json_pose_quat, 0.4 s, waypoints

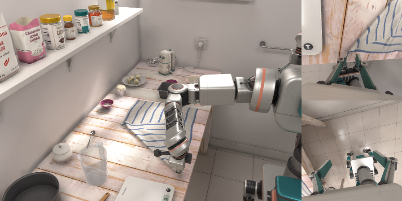R 489 75 996, 0 0 -100, 0 -100 0, 144. L -243 553 837, 42 0 -91, 91 0 42, 30. Camera -1096 384 1720, 80 29 -52, 34 -94 -1
{"right": {"position": [0.489, 0.075, 0.996], "rotation": [0.000, 1.000, 0.000, 0.000], "gripper": 0.144}, "left": {"position": [-0.243, 0.553, 0.837], "rotation": [0.152, 0.692, 0.690, 0.151], "gripper": 0.030}}

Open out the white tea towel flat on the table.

{"left": {"position": [-0.128, 0.616, 0.878], "rotation": [0.106, 0.742, 0.654, 0.106]}}
